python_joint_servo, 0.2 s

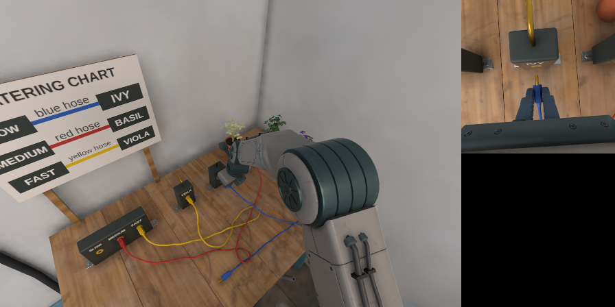R joints -63 42 -1 90 16 31 -36, 327 579 923, 2 34 -94, 100 -7 0, 13. Torso joints 533. Base. Head 46 43. Camera -19 210 1550, 51 52 -68, 72 -70 0
arm.servo_j([-1.104, 0.736, -0.017, 1.571, 0.286, 0.535, -0.635])
arm.gripper.move(0.013)
torso.move(0.533)
base.move(0.000, 0.000, 0.000)
head.move(0.800, 0.750)

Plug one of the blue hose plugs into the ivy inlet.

arm.servo_j([-1.108, 0.741, -0.019, 1.558, 0.284, 0.543, -0.630])
arm.gripper.move(0.000)
